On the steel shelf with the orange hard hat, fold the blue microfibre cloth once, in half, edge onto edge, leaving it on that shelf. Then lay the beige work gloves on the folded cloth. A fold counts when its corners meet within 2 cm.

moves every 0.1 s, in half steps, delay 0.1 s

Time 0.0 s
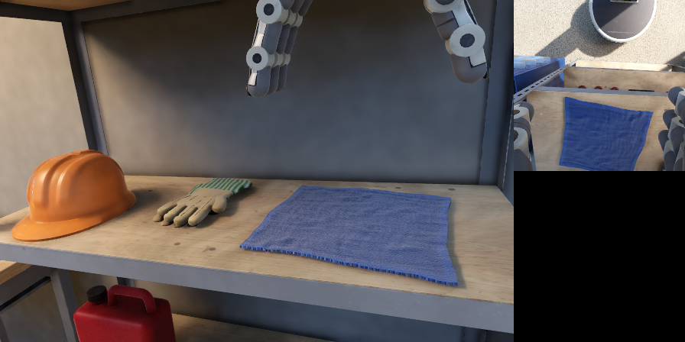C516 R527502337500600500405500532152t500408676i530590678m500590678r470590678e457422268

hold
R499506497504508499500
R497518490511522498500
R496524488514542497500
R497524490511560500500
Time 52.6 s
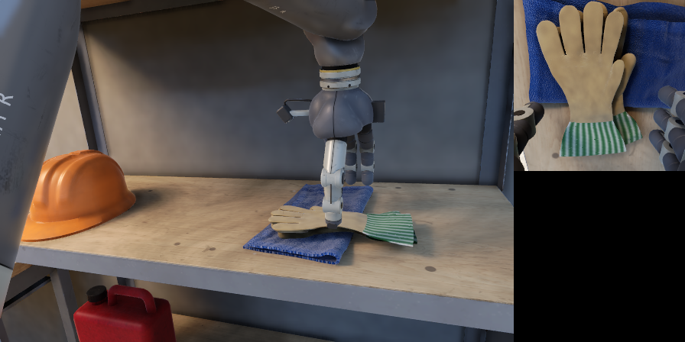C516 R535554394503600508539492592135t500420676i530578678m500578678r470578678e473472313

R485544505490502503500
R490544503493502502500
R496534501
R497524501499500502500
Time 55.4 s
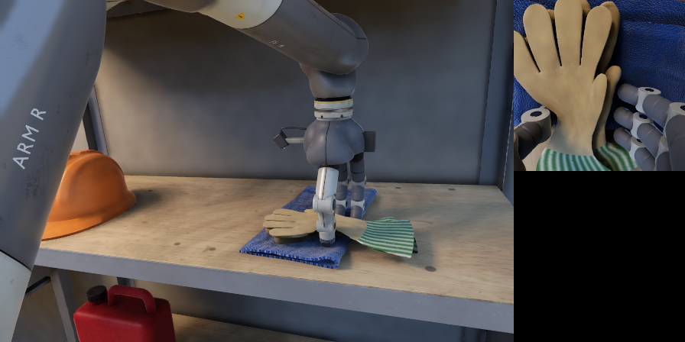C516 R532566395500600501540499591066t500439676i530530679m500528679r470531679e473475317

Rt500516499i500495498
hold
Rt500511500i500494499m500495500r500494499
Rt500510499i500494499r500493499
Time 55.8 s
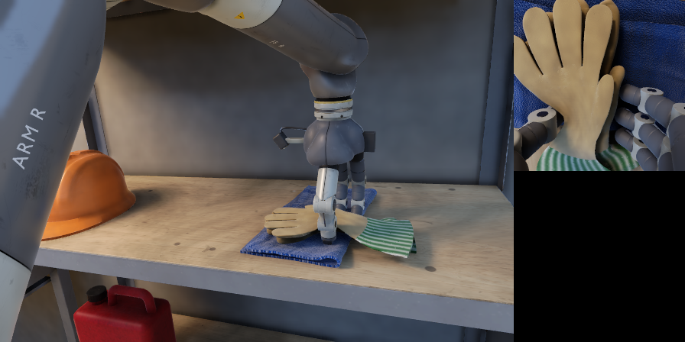C516 R532566395500600501540499591056t500449676i530531677m500529677r470532678e473475317

Rm500495500
Rt500509499i500494499m500495499r500493499
Rt500509499i500493499m500495499r500493499
Rm500495499r500493499
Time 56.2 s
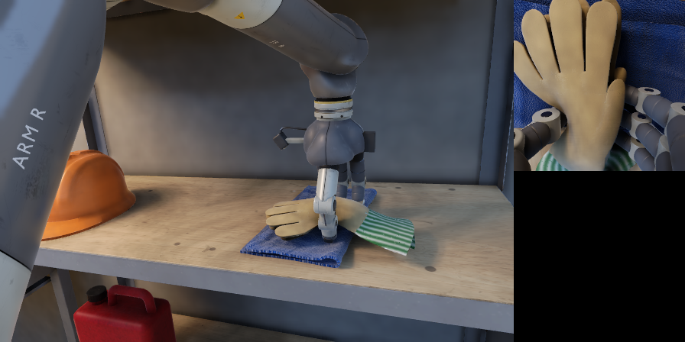C516 R532566395500600501540499591047t500455675i530527677m500525677r470528678e473475317

Rt500508499i500494499m500495499r500493499
Rt500508499i500494500m500495500r500494499
Rm500495500r500494499
Rt500507499i500495500r500494499
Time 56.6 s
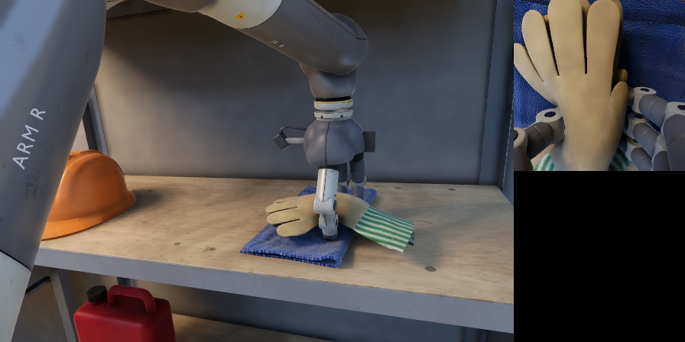C516 R532566395500600501540499591038t500460675i530522677m500520677r470523677e473475317

Rt500507499i500495499m500496499r500494499
Rt500507499i500495499m500496499r500494499
Rt500507499i500495499m500496499
Rm500496500r500495500
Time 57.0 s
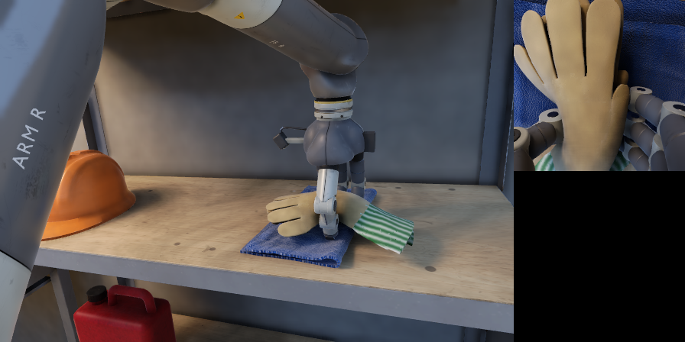C516 R532566395500600501540499591030t500463675i530519677m500517677r470519677e473475317

Rt500506499i500496500
Ri500496500m500497500r500495500
Rt500506499m500496499r500495499
Rt500506499i500496499r500495499
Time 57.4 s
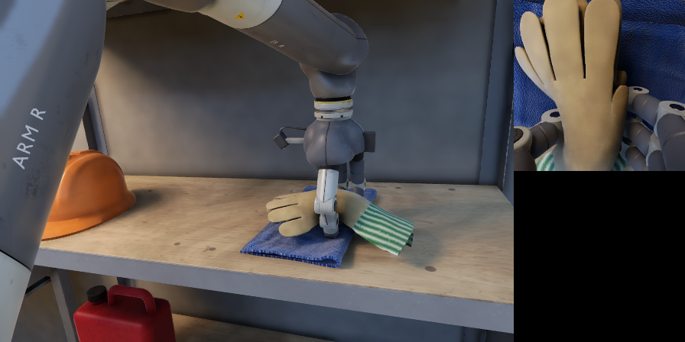C516 R532566395500600501540499591024t500466674i530515677m500513677r470516677e473475317

Rt500507499i500496499m500496500r500495499
Ri500496499m500497500
Rt500506499i500496499m500497500r500496499
Rr500496499
R500498500t500503500i500497500
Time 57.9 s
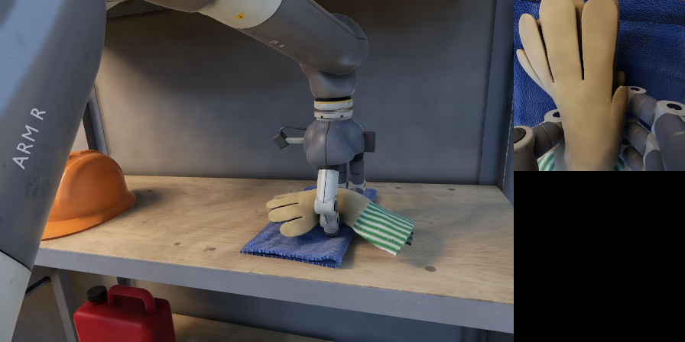C516 R532566395500600501540499591019t500469674i530513677m500511677r470514677e473475317

R500490500501500498500t500501500i500498500m500499500r500498500
R501478498t500500501i500499501
R499468497503500499500t500500501m500500501
R499462497503500499500t500500501r500499500
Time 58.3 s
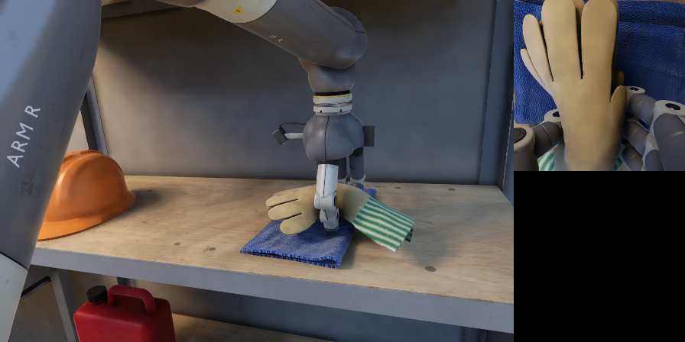C516 R532563394501600502540498591020t500468675i530513677m500511677r470513677e473475316

R499458497503500499500i500499500
R500458500503500499500t500501500
R500466500503500499500
R500476500503500499500
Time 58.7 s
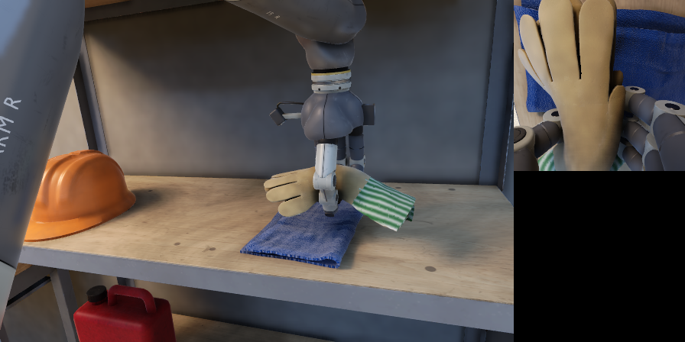C516 R532554394502600504540495591023t500465676i530513678m500512678r470514678e472473313

R500486500
hold
Rt500502499m500499500
hold
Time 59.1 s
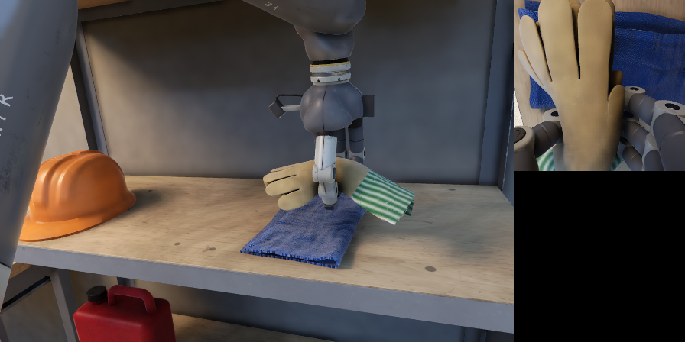C516 R532552394502600505540494591024t500465676i530513678m500512678r470514678e472472312

Rr500499500
hold
hold
hold
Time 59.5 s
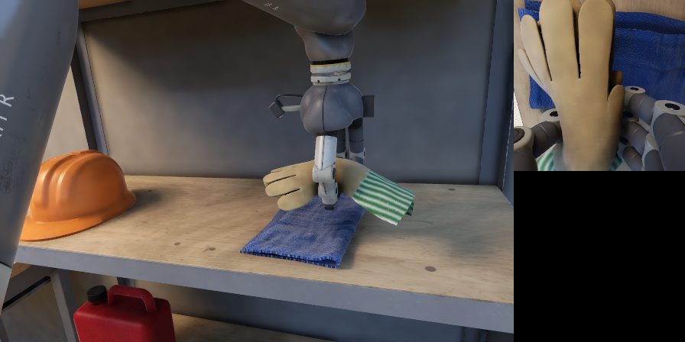C516 R532552394502600505540494591025t500464676i530513678m500512678r470514678e472472312

hold
hold
hold
hold
hold
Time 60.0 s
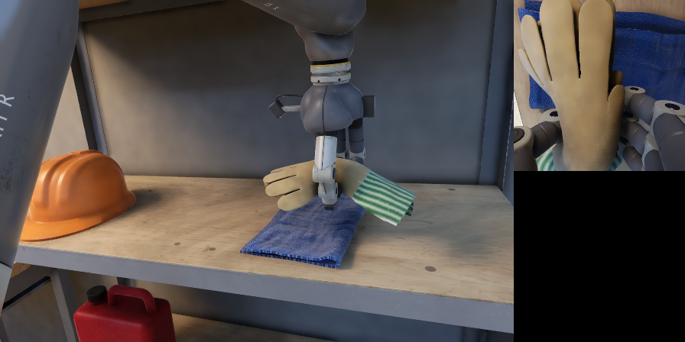C516 R532552394502600505540494591025t500464676i530513678m500512678r470514678e472472312

hold
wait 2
R499498502500510500500
R498498506499520502500
R497498509501530503500
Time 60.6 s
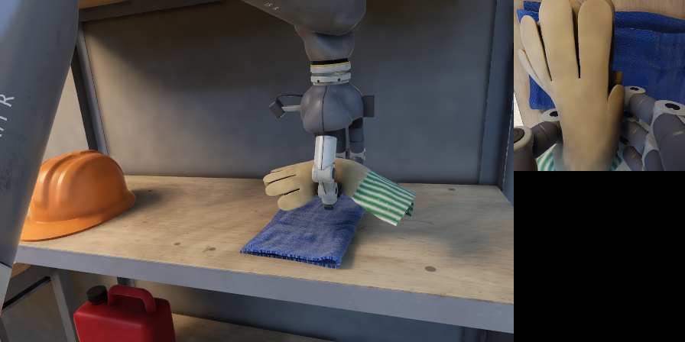C516 R532552394503600505543494590025t500464676i530513678m500512678r470514678e471472312

R498500512501538503500
R496500511501544503500
R497500514501550503500
R496498516501552503500
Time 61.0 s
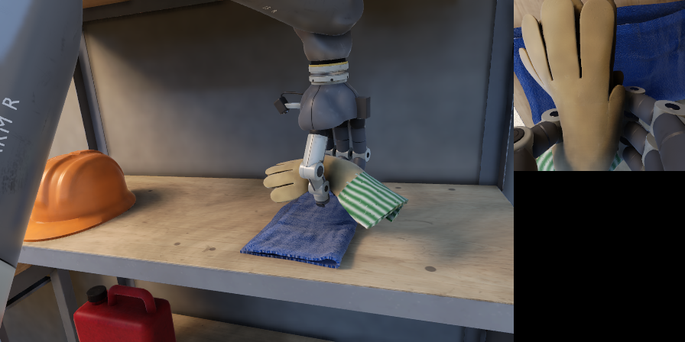C516 R532552397502600505567495574025t500464676i530513678m500512678r470514678e471473315

R496498516501554503500
R496500516501554503500
R496500516501552503500
R496498516501552504500
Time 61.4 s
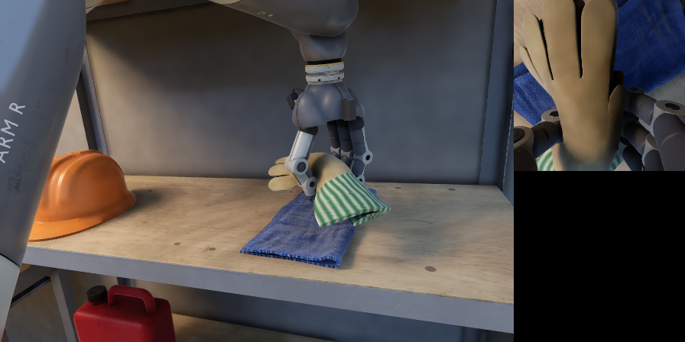C516 R531552401502600505593496536025t500464676i530513678m500512678r470514678e469476320

R496498516501554504500
R496500516501554503500
R495500515501552503500
R495502515501552503500
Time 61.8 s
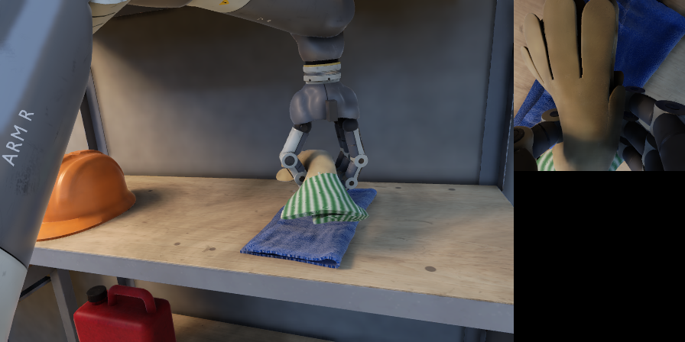C516 R530552404502600505600498501025t500464676i530513678m500512678r470514678e468478323

R496506516501552503500
R496520516499550504500
R497534514499546504500
R498542510497532501500
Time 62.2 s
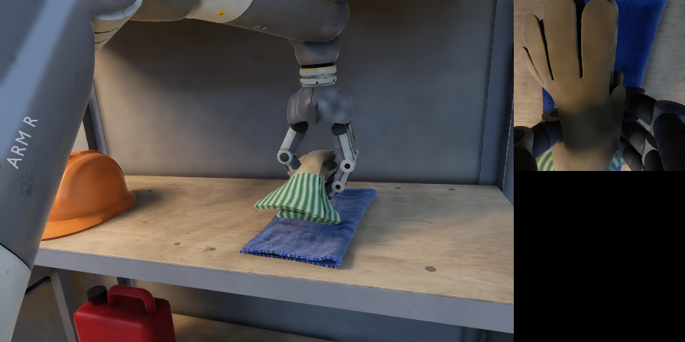C516 R529555408501600504590501457025t500464676i530513678m500512678r470514678e466482329

R498542506497518501500
R499536502497508501500
R500526500
R501512498500502500500
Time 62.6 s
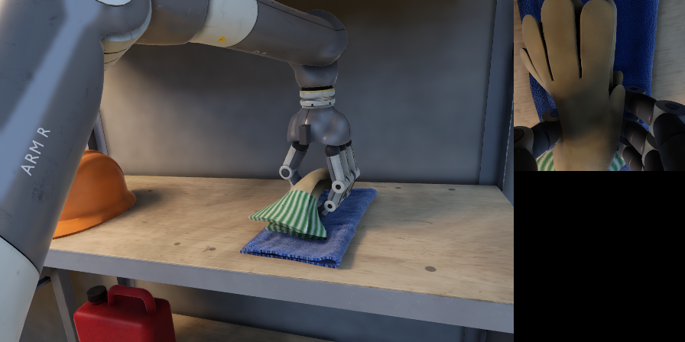C516 R529563409501600502584500446025t500464676i530513678m500512678r470514678e466485332

hold
hold
hold
hold
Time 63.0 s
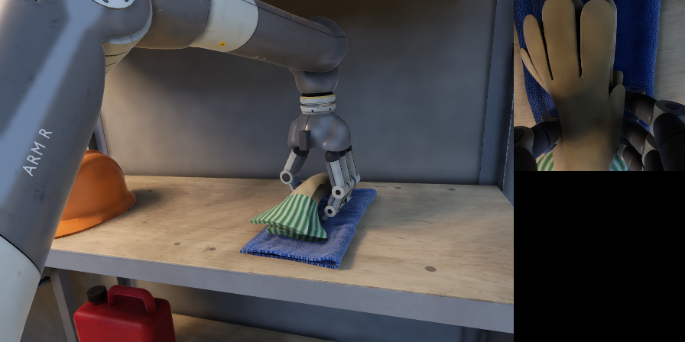C516 R529565409501600502584500445025t500464676i530513678m500512678r470514678e466485332

hold
hold
R500500500t500501500i500501500m500501500r500501500
Rt500489502i500519504m500519504r500518504
Rt500471502i500546503m500539504r500545503
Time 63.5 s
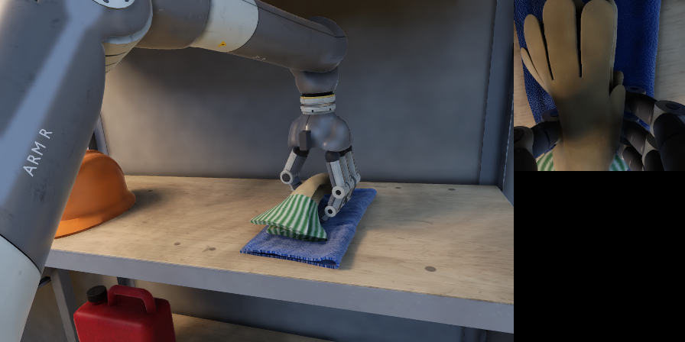C516 R529565409501600502584500445031t500462677i530517679m500516679r470518679e466485332

Rt500466499i500553500m500557499r500553500
Rt500467497i500544497m500549496r500543497
Rt500473495i500535492m500539492r500530494
Rt500486498i500520495m500516496r500512497
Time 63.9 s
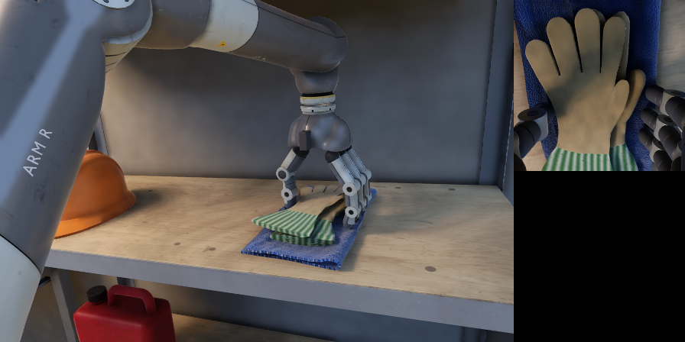C516 R529565409501600502584500445125t500425676i530572679m500573679r470571679e466485332

Rt500497499i500505498m500503499r500504498
Rt500503501i500495501m500495501r500499500
Ri500493502
hold
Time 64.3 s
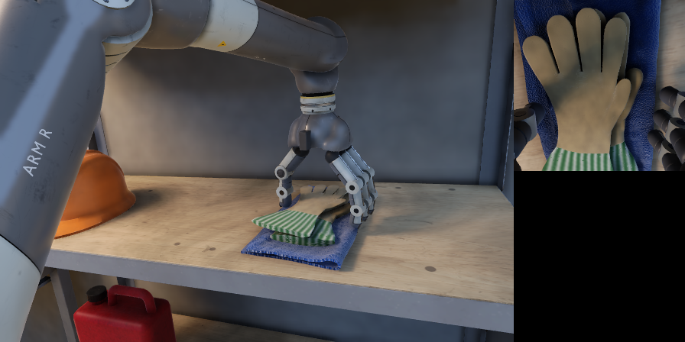C516 R529565409501600502584500445131t500423675i530578677m500576677r470575678e466485332

Rr500499500
hold
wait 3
R500486500t500494500i500506500m500506500r500506500
R500468500503500499500t500491500i500511500m500510500r500510500
